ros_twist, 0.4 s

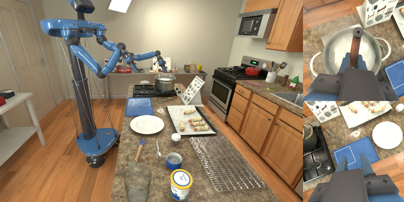R 639 -103 1288, 52 10 -85, 18 -98 0, 40. L 791 416 1176, 49 -7 -87, -14 -99 0, 23. Base. Camera 1213 -1338 1601, -29 86 -42, 94 33 2

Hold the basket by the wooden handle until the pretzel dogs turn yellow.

right_twist: {linear: {x: 0.000, y: 0.000, z: 0.000}, angular: {x: 0.00, y: 0.00, z: 0.00}}
right_gripper: {position: 0.040}
left_twist: {linear: {x: 0.000, y: 0.000, z: 0.000}, angular: {x: 0.00, y: 0.00, z: 0.00}}
left_gripper: {position: 0.000}
cmd_vel: {linear: {x: 0.000, y: 0.000}, angular: {z: 0.000}}
